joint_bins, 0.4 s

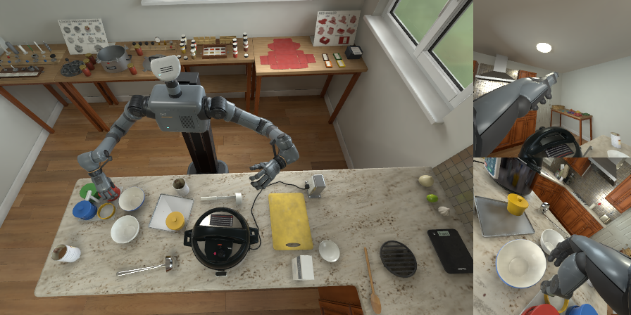R joints -6 44 14 128 59 -82 -8, 478 -353 158, 1 1 -100, 89 45 2, 41, tips 17 18 123, 26 76 125, 6 76 125, -15 76 121. L joints -2 59 42 105 130 -61 -6, 506 400 441, 31 -86 -41, -75 5 -66, 0, tips 67 -95 80, 27 -81 105, 6 -85 111, -16 -79 106. Torso joints 782. Base. Camera 899 373 1272, -51 -4 -86, -4 100 -1

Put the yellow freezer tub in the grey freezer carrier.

164 118 62 133 65 126 194 112 128 128 128 128 128 128 128 128 128 128 128 128 128 128 128 128 128 128 128 0 128 128 128 128 128 128 128 128 128 128 128 128 128 128 128 128
